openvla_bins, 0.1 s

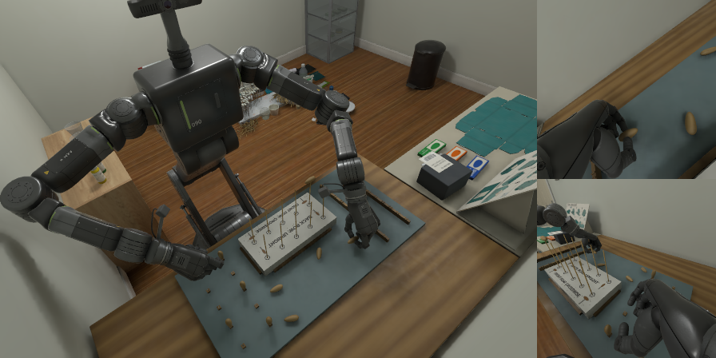R -157 219 887, 40 19 90, 83 34 -44, 19, tips 16 23 106, 17 70 107, 6 44 74, -10 40 66, -21 39 59. L 261 189 951, -4 74 67, -46 -61 64, 3, tips 18 -33 106, 18 -59 108, 7 -44 69, -10 -40 61, -21 -39 55. Base. Camera 878, -10 -68 -72

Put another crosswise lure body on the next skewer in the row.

128 128 128 128 128 128 52 128 128 128 128 128 128 128 128 128 128 128 128 128 128 128 121 114 118 128 128 127 0 128 128 128 128 128 128 128 128 128 128 128 128 128 128 128 128 128 128
